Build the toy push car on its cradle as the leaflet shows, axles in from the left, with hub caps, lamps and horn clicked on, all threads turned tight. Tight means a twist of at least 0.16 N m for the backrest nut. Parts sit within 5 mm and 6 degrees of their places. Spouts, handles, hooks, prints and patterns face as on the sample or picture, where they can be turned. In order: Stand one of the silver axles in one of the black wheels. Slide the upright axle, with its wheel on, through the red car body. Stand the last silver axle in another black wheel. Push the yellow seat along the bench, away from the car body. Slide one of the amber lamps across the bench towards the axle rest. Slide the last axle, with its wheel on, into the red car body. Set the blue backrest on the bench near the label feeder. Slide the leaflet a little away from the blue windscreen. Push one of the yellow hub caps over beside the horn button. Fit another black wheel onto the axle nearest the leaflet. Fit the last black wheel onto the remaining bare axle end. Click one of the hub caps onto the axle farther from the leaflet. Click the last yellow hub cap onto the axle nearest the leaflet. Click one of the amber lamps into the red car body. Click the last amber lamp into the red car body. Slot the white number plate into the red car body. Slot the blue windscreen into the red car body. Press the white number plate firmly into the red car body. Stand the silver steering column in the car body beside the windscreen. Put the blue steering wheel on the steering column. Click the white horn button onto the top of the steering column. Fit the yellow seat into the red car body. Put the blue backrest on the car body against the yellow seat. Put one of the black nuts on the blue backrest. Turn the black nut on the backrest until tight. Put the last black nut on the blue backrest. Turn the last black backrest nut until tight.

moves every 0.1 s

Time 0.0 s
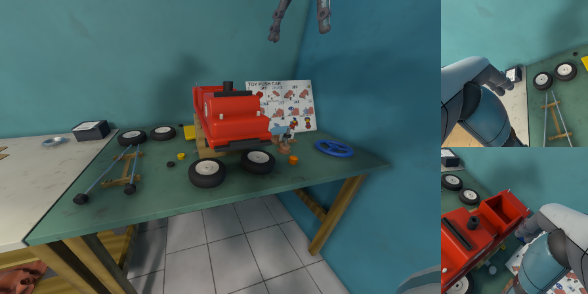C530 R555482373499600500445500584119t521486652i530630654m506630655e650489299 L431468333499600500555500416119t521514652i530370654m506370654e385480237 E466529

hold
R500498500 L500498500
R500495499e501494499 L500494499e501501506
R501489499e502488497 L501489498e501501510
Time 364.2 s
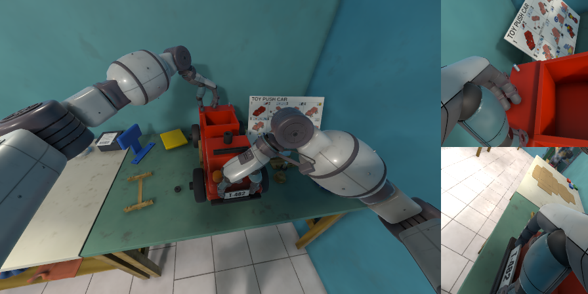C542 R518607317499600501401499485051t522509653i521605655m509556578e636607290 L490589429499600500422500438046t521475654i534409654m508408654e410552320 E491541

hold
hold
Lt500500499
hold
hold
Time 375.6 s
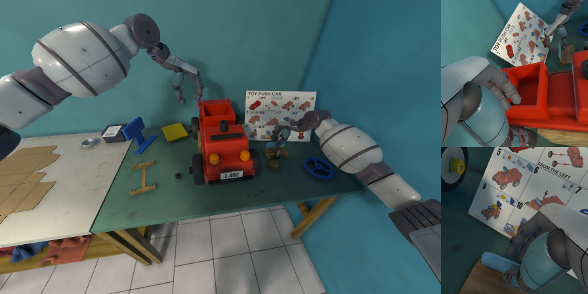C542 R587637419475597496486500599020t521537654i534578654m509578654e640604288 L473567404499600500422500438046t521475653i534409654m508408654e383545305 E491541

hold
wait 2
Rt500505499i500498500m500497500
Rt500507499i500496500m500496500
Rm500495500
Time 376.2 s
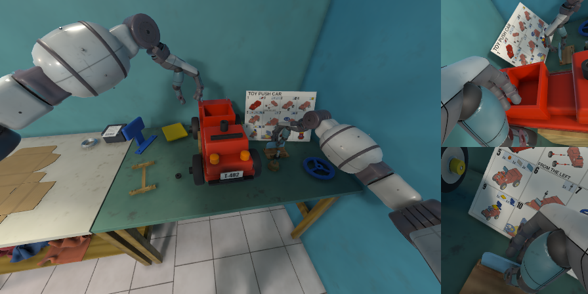C542 R587638419475597496486500599015t522541653i534576654m509576654e640604288 L473567404499600500422500438046t521475653i534409654m508408654e383545305 E491541

Rt500504500i500496500m500495500
Rt500503500i500496500m500495500
Ri500496500m500495500
Rt500503500i500496500m500495500
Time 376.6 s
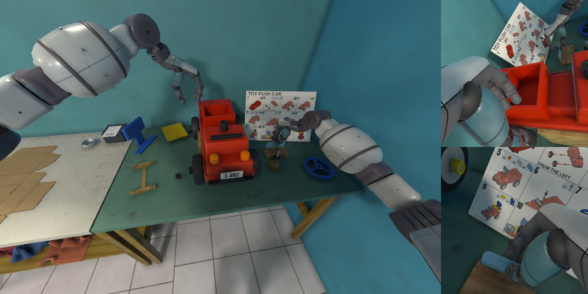C542 R587638419475597496486500599005t522545653i534571654m509570654e640604288 L473567404499600500422500438046t521475653i534409654m508408654e383545305 E491541

Rt500503500i500496500m500495500
Rt500501500i500496500m500498500
Rt500499500i500495500m500501500
Rt500506498i499498499m500497498
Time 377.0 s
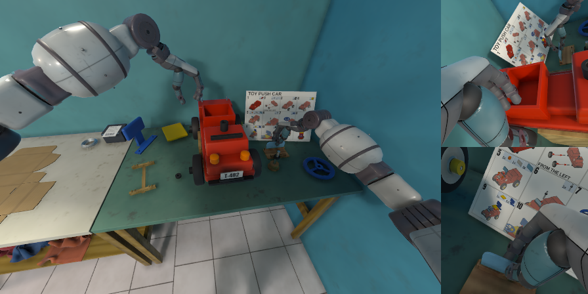C542 R587638419475597496486500599002t522545653i534567655m509568655e640604288 L473567404499600500422500438046t521475653i534409654m508408654e383545305 E491541

Rt501517494i498495497m499492496
Rt503527490i497491496m499487494
Rt503528489i498488495m499487494
Rt503526489i498488495
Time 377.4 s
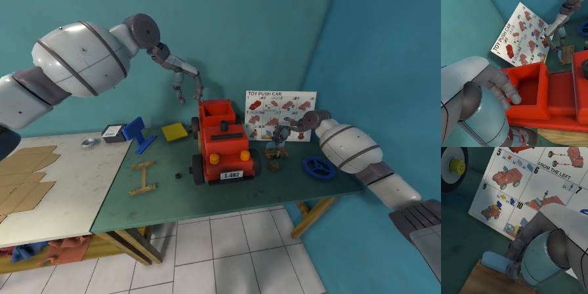C542 R587638419475597496486500599000t522548653i533567654m510567654e640604288 L473567404499600500422500438046t521475653i534409654m508408654e383545305 E491541

hold
hold
R500487500m497487493 L503504511500498500500t500501500
R499474500 L507508523500496500500
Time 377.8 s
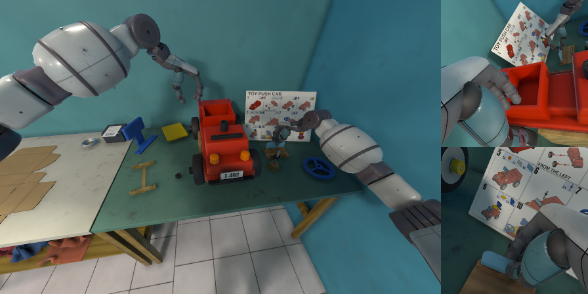C542 R587636419475597496486500599000t522549652i534567654m510567654e640604288 L474568405499600501422500437046t521475653i534409654m508408654e384545306 E491541

R492462498500500501500 L512512536500494500500
R483458495 L515514544500493500500
R474456491 L516515549500492500500e540497523
R467457488500500500500 L516516550501491500500e542496522
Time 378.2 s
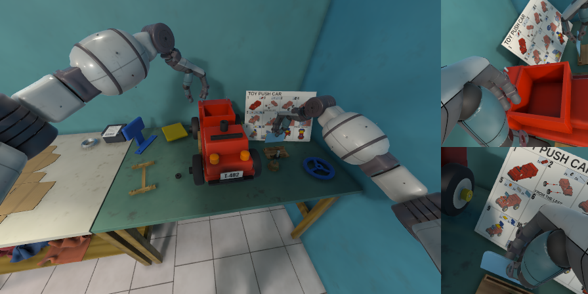C542 R580619417474596497486500599000t521549652i533567654m508567654e640600291 L479573422500600499429499430047t521476653i534409654m508408654e398545315 E491541

R463458487501501501500 L516515550501491500500e547497522
R463458486 L516516549502492500500e551499522
R463459486 L514516544502493501500
R463458486 L511517535502494501500
